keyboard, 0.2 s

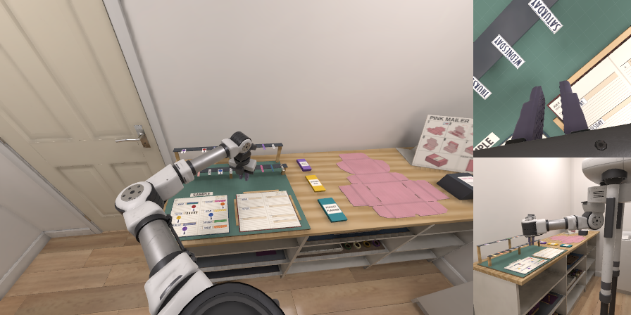R 35 543 526, 9 98 15, 91 -2 -41, 19. Base. Camera 1482, 0 63 78, 100 0 0

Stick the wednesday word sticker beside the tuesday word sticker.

> a4 r8 w29 i1 q13
